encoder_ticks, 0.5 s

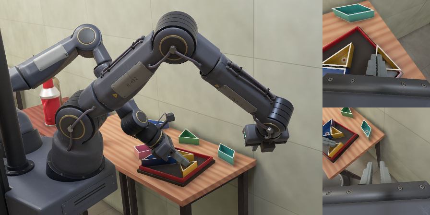R joints 67 34 12 83 33 59 60, 421 -526 842, 54 46 -70, 64 -77 0, 16. L joints -36 79 17 93 44 -34 118, 416 -263 726, 49 -49 -72, -71 -71 0, 1. Torso joints 454. Camera -597 -1005 1375, 73 59 -34, 61 -79 -7
2812,2435,2183,2994,2418,2719,2734,16,1638,2946,2243,3111,2547,1665,3395,1,454

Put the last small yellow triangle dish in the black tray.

2812,2435,2183,2993,2418,2719,2734,16,1636,2951,2242,3107,2550,1665,3394,16,454
